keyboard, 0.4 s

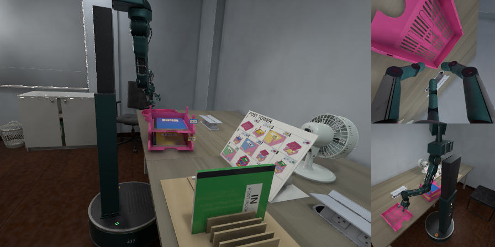R -236 275 1668, 51 77 38, 69 -63 35, 40, tips 0 -29 153, 24 14 153, -24 14 152. Base. Camera 1211, 2 27 96, 100 -7 0

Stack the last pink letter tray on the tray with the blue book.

> d12 f43 s29 k14 q36 l15
